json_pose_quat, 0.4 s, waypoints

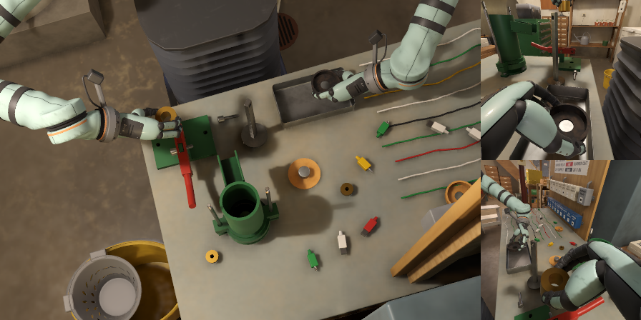R 382 -142 230, -43 44 -79, 71 71 1, 35, tips 13 16 104, 19 63 105, 6 63 105. L 329 203 55, -61 -35 -71, -50 87 0, 39, tips 12 -3 105, 12 -72 105, 6 -38 53. Base. Camera 879 -22 1303, -33 0 -94, 26 96 -9
{"right": {"position": [0.382, -0.142, 0.230], "rotation": [0.300, -0.360, -0.875, -0.127], "gripper": 0.035, "thumb": [0.013, 0.016, 0.104], "index": [0.019, 0.063, 0.105], "middle": [0.006, 0.063, 0.105]}, "left": {"position": [0.329, 0.203, 0.055], "rotation": [0.367, 0.238, -0.894, 0.098], "gripper": 0.039, "thumb": [0.012, -0.003, 0.105], "index": [0.012, -0.072, 0.105], "middle": [0.006, -0.038, 0.053]}, "base": [0.000, 0.000, 0.000]}

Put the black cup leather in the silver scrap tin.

{"right": {"position": [0.382, -0.142, 0.231], "gripper": 0.020, "thumb": [0.014, 0.039, 0.098], "index": [0.018, 0.051, 0.103], "middle": [0.006, 0.051, 0.101]}, "left": {"position": [0.331, 0.202, 0.018], "rotation": [0.367, 0.239, -0.894, 0.095], "gripper": 0.024, "thumb": [0.012, -0.012, 0.105], "index": [0.013, -0.063, 0.105], "middle": [0.006, -0.037, 0.053]}}
